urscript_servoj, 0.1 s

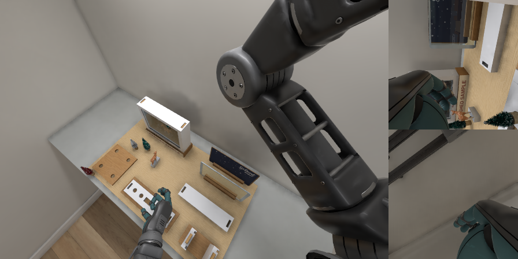R joints 100 3 0 118 0 -70 1, 303 -250 1040, 93 -5 36, -36 0 93, 96, tips 15 -12 123, 21 106 124, 4 106 125, -13 107 122. L joints -2 33 -52 133 -17 -49 -24, 385 21 132, 78 13 -61, -21 98 -6, 68, tips 15 -5 126, 24 -88 126, 6 -88 125, -10 -40 66. Torso joints 546. Base. Head -36 57. Camera 217 -41 767, 44 -32 -84, -58 -81 0
servoj([1.7540, 0.0510, -0.0044, 2.0601, -0.0061, -1.2299, 0.0116]) # right
rq_move(0) # right
set_thumb([0.015, -0.012, 0.123]) # right
set_index([0.021, 0.106, 0.124]) # right
set_middle([0.004, 0.106, 0.125]) # right
set_ring([-0.013, 0.107, 0.122]) # right
servoj([-0.0433, 0.5731, -0.9156, 2.3136, -0.3030, -0.8528, -0.4117]) # left
rq_move(75) # left
set_thumb([0.015, -0.005, 0.126]) # left
set_index([0.024, -0.088, 0.126]) # left
set_middle([0.006, -0.088, 0.125]) # left
set_ring([-0.010, -0.040, 0.066]) # left
set_torso([0.546])
set_base([0.000, 0.000, 0.0000])
set_head([-0.6211, 0.9964])

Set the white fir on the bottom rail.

servoj([0.0467, 0.4689, -0.8579, 2.2375, -0.1698, -0.9517, -0.3798]) # left
rq_move(105) # left
set_thumb([0.015, -0.009, 0.124]) # left
set_index([0.024, -0.077, 0.126]) # left
set_middle([0.006, -0.076, 0.125]) # left
set_ring([-0.010, -0.040, 0.065]) # left
